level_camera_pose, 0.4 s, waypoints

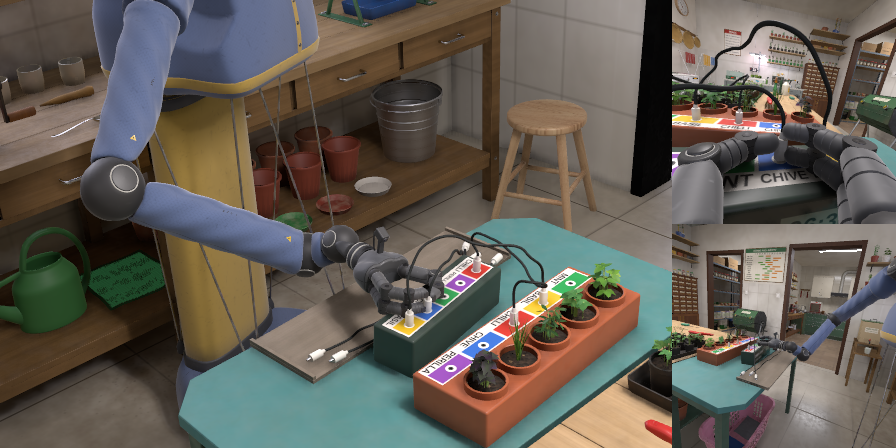R 98 987 1515, 59 3 -80, -80 -8 -59, 4, tips 0 -17 160, 15 8 162, -15 11 161. Base. Camera 1878, -3 47 88, 100 7 0
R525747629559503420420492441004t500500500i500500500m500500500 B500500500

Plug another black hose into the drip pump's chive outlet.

R524749629559504420420492441000t500507497i500495497m500496498
